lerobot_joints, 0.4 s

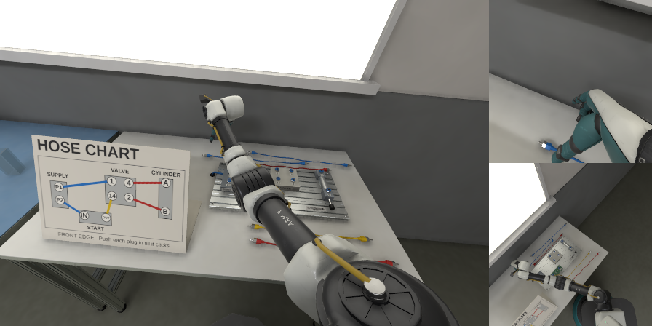R joints 66 21 50 9 -67 37, 729 -454 121, 28 26 -92, 72 -69 3, 72, tips 15 -12 123, 15 106 124, 6 43 75, -10 40 66, -21 39 60. Torso joints 259. Base. Head -41 36. Camera 113 -62 565, 55 -53 -65, -65 -76 7
{"j1.pos": 65.5, "j2.pos": 21.2, "j3.pos": 50.2, "j4.pos": 8.9, "j5.pos": -66.8, "j6.pos": 37.1, "grip.pos": 75, "thumb_x.pos": 15.1, "thumb_y.pos": -12.3, "thumb_z.pos": 123.0, "index_x.pos": 15.5, "index_y.pos": 105.5, "index_z.pos": 123.8, "middle_x.pos": 6.3, "middle_y.pos": 43.2, "middle_z.pos": 74.6, "ring_x.pos": -10.0, "ring_y.pos": 40.4, "ring_z.pos": 66.1, "little_x.pos": -20.9, "little_y.pos": 39.4, "little_z.pos": 59.7, "t1.pos": 258.7, "forward.pos": 0.0, "left.pos": 0.0, "turn_left.pos": 0.0, "pan.pos": -41.0, "tilt.pos": 35.5}

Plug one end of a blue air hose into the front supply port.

{"j1.pos": 60.7, "j2.pos": 18.5, "j3.pos": 52.2, "j4.pos": 6.9, "j5.pos": -65.1, "j6.pos": 39.3, "grip.pos": 52, "thumb_x.pos": 15.1, "thumb_y.pos": 3.3, "thumb_z.pos": 124.6, "index_x.pos": 15.5, "index_y.pos": 89.4, "index_z.pos": 124.1, "middle_x.pos": 6.3, "middle_y.pos": 43.2, "middle_z.pos": 74.5, "ring_x.pos": -10.1, "ring_y.pos": 39.7, "ring_z.pos": 65.7, "little_x.pos": -20.6, "little_y.pos": 39.5, "little_z.pos": 59.7, "t1.pos": 258.7, "forward.pos": 0.0, "left.pos": -0.1, "turn_left.pos": 0.0, "pan.pos": -40.9, "tilt.pos": 35.6}
